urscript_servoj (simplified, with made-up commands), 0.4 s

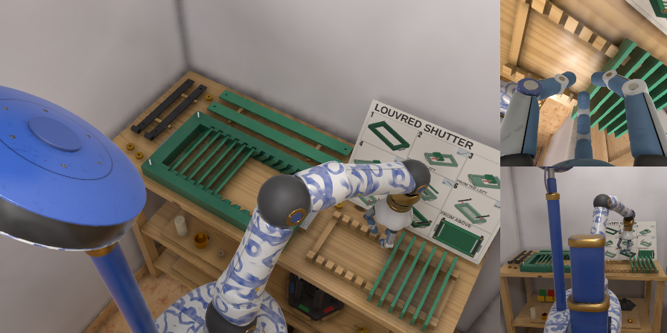R joints 9 19 -20 97 12 67 56, 468 -170 109, 0 8 -100, 3 -100 -8, 23, tips 0 -20 146, 17 10 147, -17 10 147. Torso joints 459. Base. Camera -253 -302 1220, 50 37 -78, 57 -82 -3
servoj([0.1614, 0.3403, -0.3457, 1.6911, 0.2014, 1.1724, 0.9687])
rq_move(213)
set_thumb([0.000, -0.020, 0.146])
set_index([0.017, 0.010, 0.147])
set_middle([-0.017, 0.010, 0.147])
set_torso([0.459])
set_base([0.000, 0.000, 0.0000])

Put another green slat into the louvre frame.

servoj([0.1993, 0.4012, -0.3720, 1.7049, 0.1654, 1.0630, 0.9185])
rq_move(212)
set_thumb([0.000, -0.021, 0.147])
